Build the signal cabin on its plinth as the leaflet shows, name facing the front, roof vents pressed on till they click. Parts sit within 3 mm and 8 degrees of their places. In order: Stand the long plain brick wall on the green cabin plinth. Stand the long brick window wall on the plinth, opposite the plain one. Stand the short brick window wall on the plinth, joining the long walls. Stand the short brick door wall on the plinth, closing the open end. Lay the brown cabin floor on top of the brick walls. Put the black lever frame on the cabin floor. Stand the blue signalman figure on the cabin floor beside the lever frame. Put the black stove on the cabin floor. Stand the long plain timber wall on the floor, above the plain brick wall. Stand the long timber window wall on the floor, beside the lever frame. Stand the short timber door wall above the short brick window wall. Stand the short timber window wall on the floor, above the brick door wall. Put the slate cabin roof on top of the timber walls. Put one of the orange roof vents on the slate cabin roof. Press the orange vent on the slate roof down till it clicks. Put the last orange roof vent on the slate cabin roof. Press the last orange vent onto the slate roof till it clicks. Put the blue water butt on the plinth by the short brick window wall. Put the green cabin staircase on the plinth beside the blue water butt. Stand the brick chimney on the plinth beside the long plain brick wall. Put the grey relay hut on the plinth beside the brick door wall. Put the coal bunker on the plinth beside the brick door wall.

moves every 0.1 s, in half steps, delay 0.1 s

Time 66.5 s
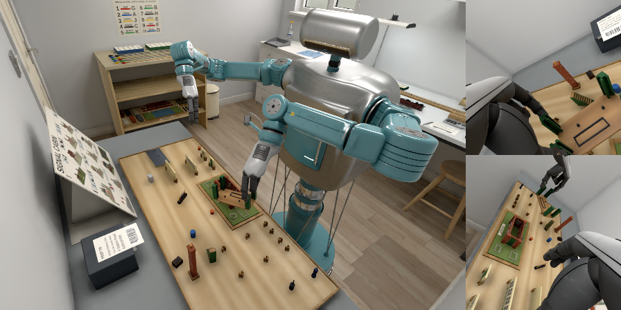C536 R467616468500600500524500403096t515488623i521606624m504606625e485601547 L518624381499600500548500588030t516484624i518422626m506455563e586574357

L477492569500538500500
L477496561500538500500
L479498551502538500500
L482502549502536500500
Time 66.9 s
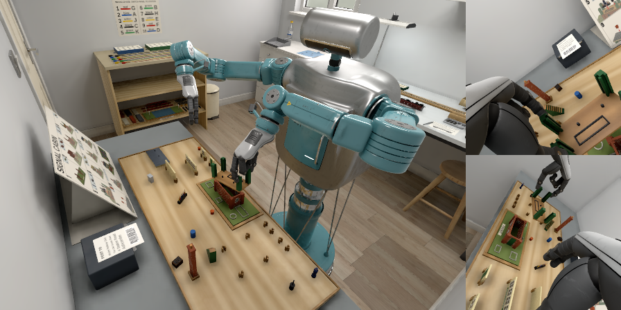C536 R467616468500600500524500403096t515488623i521606624m504606625e485601547 L513623395500600499570501571030t518483624i518422626m506455563e581573360

L482506549500530500500
L484516543500520500500
L487524529502512500500
L493518514
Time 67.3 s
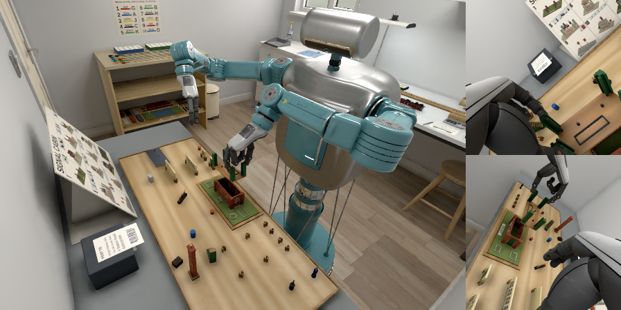C536 R467616468500600500524500403096t515488623i521606624m504606625e485601547 L510625405500600499582500557030t518483624i518422626m506455563e577575363

L498508504
hold
hold
hold
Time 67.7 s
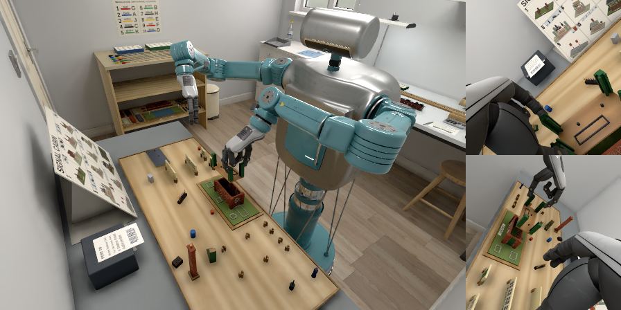C536 R467616468500600500524500403096t515488623i521606624m504606625e485601547 L509627406500600500583500556030t518483624i518422626m506455563e577576363

L502516496
L506534494
L508548492
L506548492
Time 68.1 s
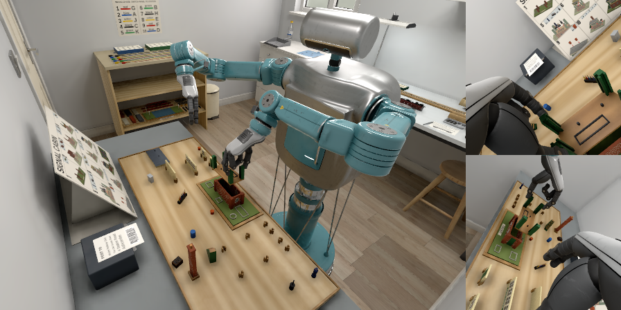C536 R467616468500600500524500403096t515488623i521606624m504606625e485601548 L510632405500600500583500556030t518483624i518422626m506455563e577579361

L504542494
L502532498
L502526498
L502520498
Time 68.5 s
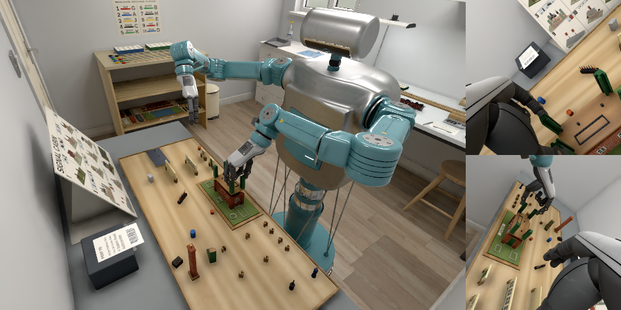C536 R467616468500600500524500403096t515488623i521606624m504606625e485601548 L510640404500600500583500556030t518483624i518422626m506455563e577584361

L502518496
L502516496
L502510496
hold
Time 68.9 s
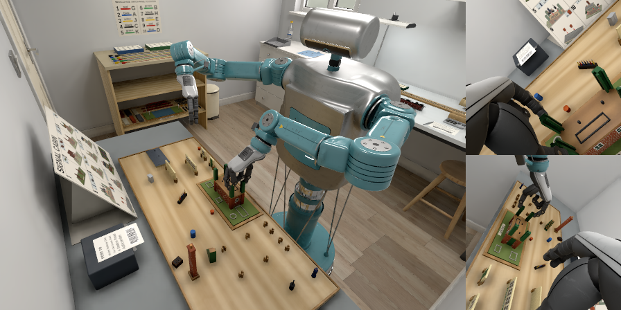C536 R467616468500600500524500403096t515488623i521606624m504606625e485601548 L511644403500600500583500556030t518483624i518422626m506455563e578586360

hold
L500504500t502467491i501533491
Lt501488498i500512498
Lt500501500i501500500
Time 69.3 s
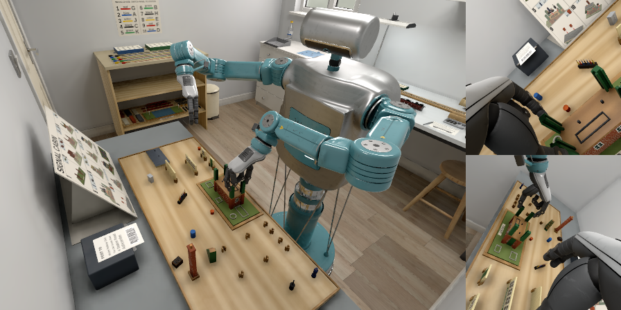C536 R467616468500600500524500403096t515488623i521606624m504606625e485601548 L511644403500600500583500555031t517484624i516421625m506455563e578586360

Lt501501500i502499500
Lt501501500i501499500
Lt500501500i500498500
Lt500505499i500495500m500501502
Lt499512499i499489500m500501505
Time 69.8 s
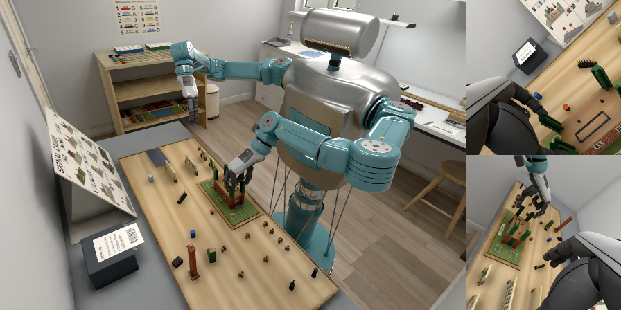C536 R467616468500600500524500403096t515488623i521606624m504606625e485601547 L511644403500600500583500556035t518487624i518418626m506455563e578586360

Lt498508500i498492500m500500506
Lt498504501i498497500m500500506
L500496500t498499501i498503500m500500506
L500484500t499498500i499503500m500501505
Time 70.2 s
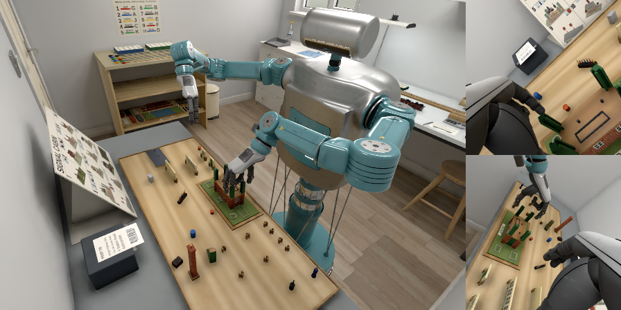C536 R467616468500600500524500403096t515488623i521606624m504606625e485601547 L511644403500600500583500556048t516496624i516410626m506455570e578586360

L500472500
L500466500
L500470500
L500482500
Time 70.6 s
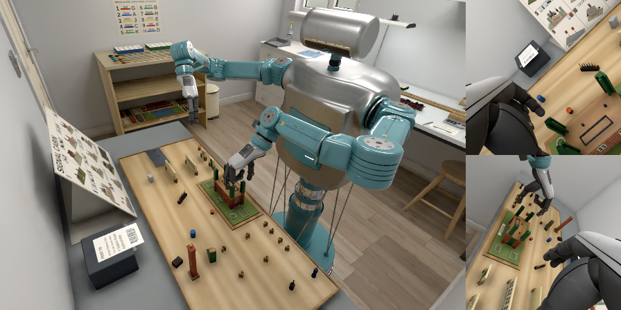C536 R467616468500600500524500403096t515488623i521606624m504606625e485601547 L511639403500600500583500556044t515494624i515413626m506456574e578583360

hold
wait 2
Rm500499500
Ri498500500m500485500
Ri496500500m500453485
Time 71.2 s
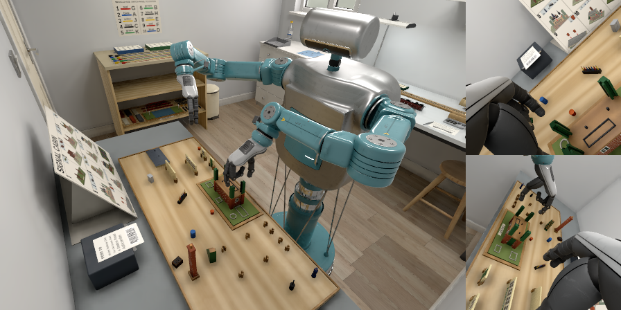C536 R467616468500600500524500403096t515488623i521606624m504605625e485601547 L511637403500600500583500556044t515494624i515413626m506456574e578583360

Ri495500500m501445465
Rm502458453
Ri498500500m502482464
hold
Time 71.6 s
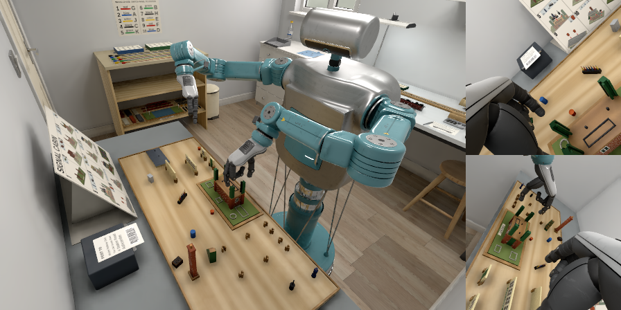C536 R467616468500600500524500403072t515488623i516604624m505546585e485601548 L511637403500600500583500556044t515494624i515413626m506456574e578583360

hold
hold
R500506494500508500500t500505501i500495501 L506496490500508500500t500495500i500504500
R499510486500516500500t500511501i500489501 L513490481500516500500t500489500i500510500
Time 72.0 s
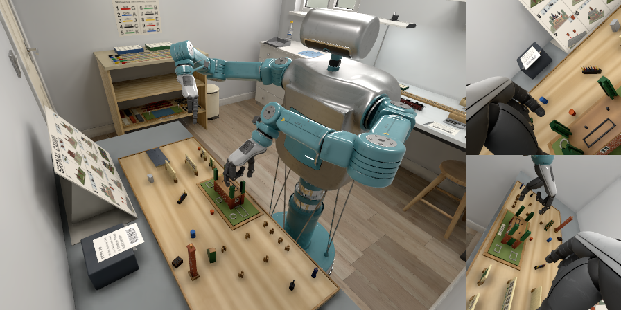C536 R467616468500600500523500403071t515488623i516605624m506543575e485601548 L511637403500600500583500555044t515494624i515413626m506456574e580583359

R499516476500526500500t500513501i500489501 L522484467500526500500t500488500i500511500
R499520470500534500500t500513500i500488500 L526480459500534500500t500489500i500511500
R500522466500538502500t500512500i500487500 L530478453500536500500t500491500i500512500
R500522466500538502500t500513500i500487500 L530478453500538500500t500492500i500506500e582494468
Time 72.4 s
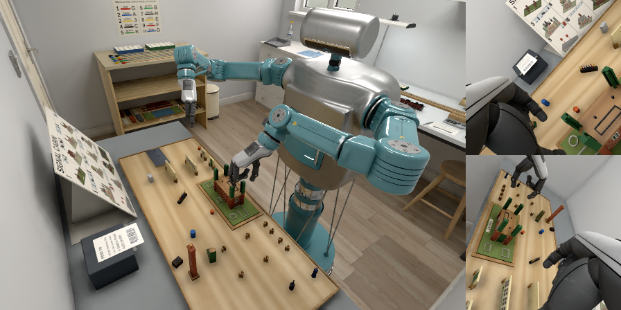C536 R467620463500600500503500400048t515503624i516590625m506543575e485602547 L516634396500600500593500537025t515481624i515425626m506456574e593582352

R500522466500538500500t500513500i500487500 L530478453500538500500t500492500i500507500e583494472
R498524466500540500500t500512500i500488500 L530476453500538500500t500498499i500507498
R498522464500540500500t500510500i500488500 L532476454500538500500t501485496i502520494m500500498
R500522466500538500500t500509500i500490500 L532476454500538500500t500500499i500502500m500500501
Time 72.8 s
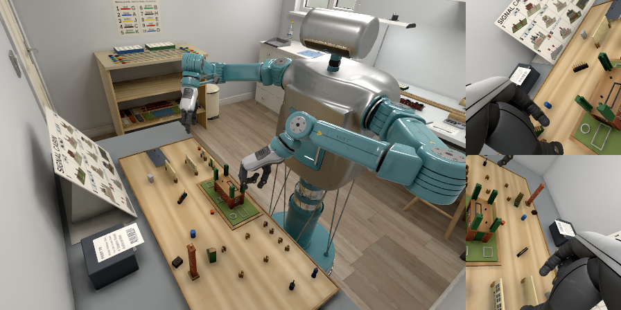C536 R467625456500600501475500403025t515518624i516574625m506543575e484604543 L522629386500600500599500511012t515473624i515436625m506456574e610582347

R500522466498538500500t500508500i500496500 L530478451500538500500t501490498i502508498m500500499
R498524466500538502500t500503500i499497500 L530478451500538500500t500506502i499491503m500500501
R498524466500540500500i499500500 L530478453500538498500t500504502m500500501
R500522464500540500500t500505498i500492498m500500499 L530478453500538500500t499505502
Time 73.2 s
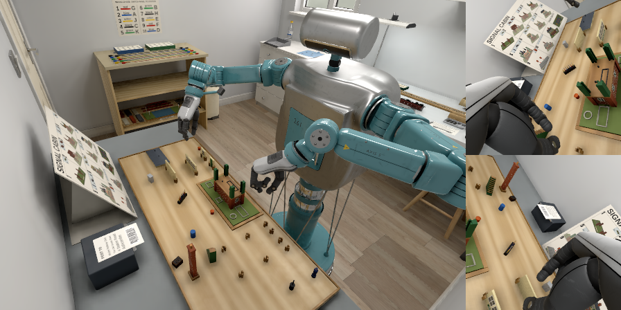C536 R466630448500600501449500414014t515526625i515567625m506543574e483607536 L529624376500600500599500483005t516468623i516440624m506456573e621583346

R500524466500538500500t500502500i500499500m500501500 L530478453500540500500
R498524466500538502500t500505499i501495499m500500499 L532478452500540500500
R498524466500540502500t501510498i502491498m500500497 L530480453498538498500
R500522466500540500500t500499501i500502501m500500501 L528480457498534498500
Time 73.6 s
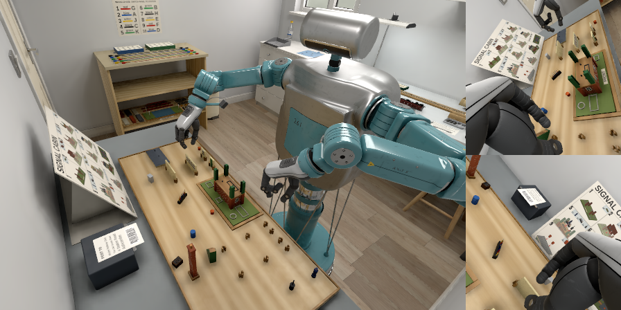C536 R466635441500600500427500432008t515530624i516562625m506543574e482609526 L535619366499600501590501457011t515472625i516435626m506456575e626585346

R500522466500538500500m500500501 L522484467500528500500
R498524466500538500500 L515488477500520500500
R498524466500538502500 L507494488500510500500
R500522466500538502500t500499500
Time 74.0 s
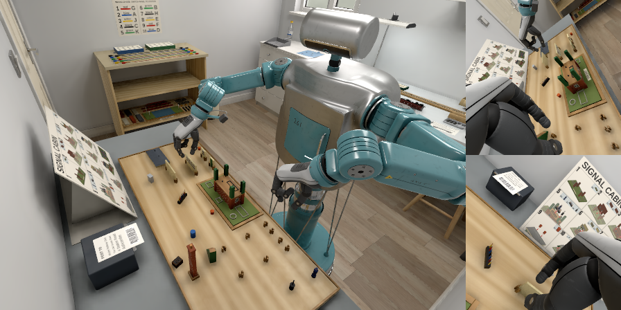C536 R466639434500600500411501455011t515529625i516565626m506543574e483612514 L540616360499600500581501441011t515472625i516435626m506456575e626585346

R500522468500538500500e511504440
R500522468500540500500e513502441
R499520472500540500500
R499516476500538500500
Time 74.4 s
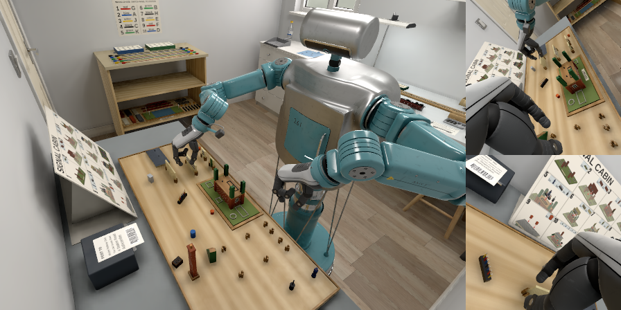C536 R465644427501600500402501482011t515528625i516565626m506543574e486613501 L540616360500600500581501441011t515472625i516435626m506456575e626585346

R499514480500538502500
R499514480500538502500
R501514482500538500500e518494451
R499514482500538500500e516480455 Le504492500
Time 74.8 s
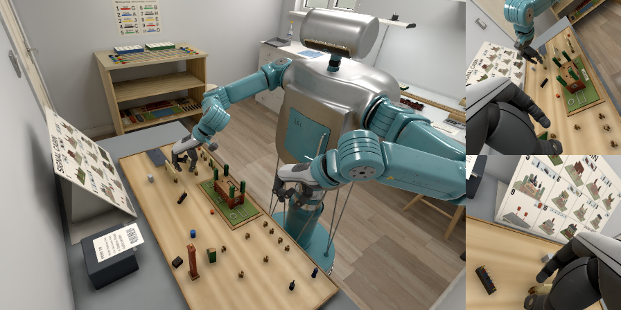C536 R465647423500600500401500510011t515528625i516565626m506543574e490613491 L540616360500600500581500441011t515472625i516435626m506456575e626585346

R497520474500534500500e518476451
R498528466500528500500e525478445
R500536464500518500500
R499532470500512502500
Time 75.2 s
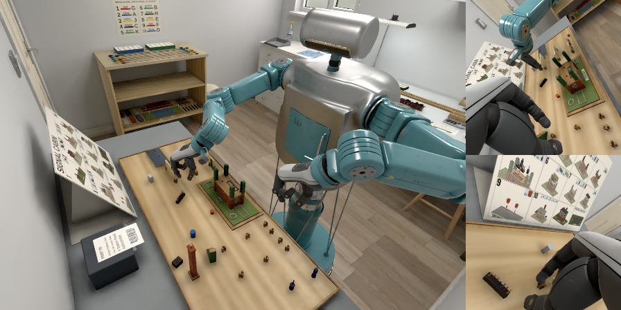C536 R465652417501600500406501533011t515528625i516565626m506543574e495609480 L540616360500600500581500441011t515472625i516435626m506456575e626584346

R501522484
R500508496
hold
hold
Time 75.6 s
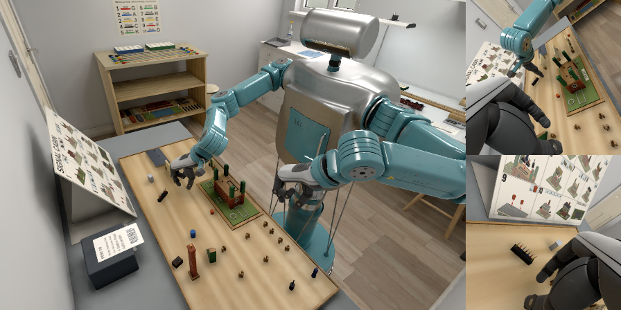C536 R465656414500600500407500536011t515528625i516565626m506543574e497610477 L540616360500600500581500441011t515472625i516435626m506456575e626584346

R480496501
R456494504
R432492507500498500500
R420494506
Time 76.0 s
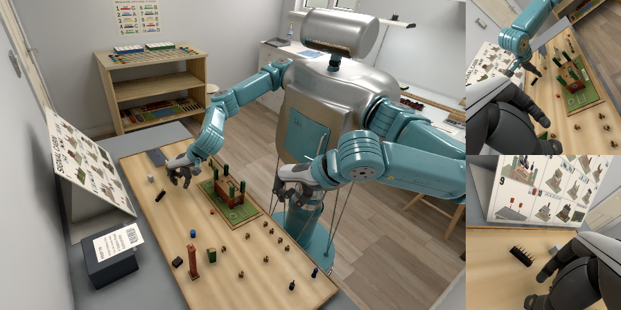C536 R459655414500600500407500536011t515528625i516565626m506543574e497608477 L540616360500600500581501441011t515472625i516435626m506456575e626584346

R430500505
R454508504
R476506503
hold
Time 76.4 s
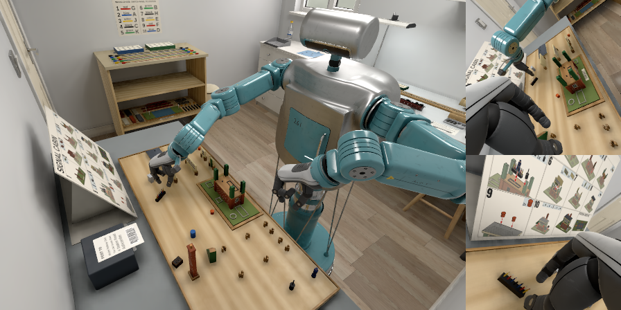C536 R446656416500600501406500535011t515528625i516565626m506543574e498606474 L540616360500600500581500441011t515472625i516435626m506456575e626584346

hold
hold
R500502500
R498508496
R495518488
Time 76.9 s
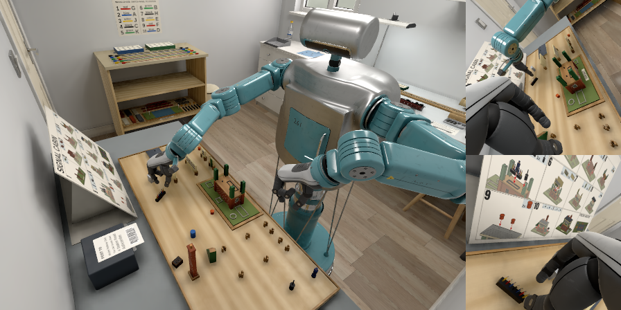C536 R446656416500600500406500535011t515528625i516565626m506543574e498606474 L540616360500600500581501441011t515472625i516435626m506456575e626584346

R493530484
R493538482
R495540488
R498534494e554492455
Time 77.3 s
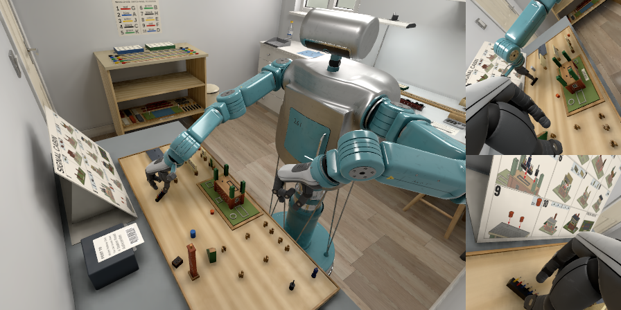C536 R444663412500600500406500535011t515528625i516565626m506543574e508605464 L540616360500600500581500441011t515472625i516435626m506456575e626584346

R500524500e542496470
Re523498485
Re508498496
R500500500e502500502
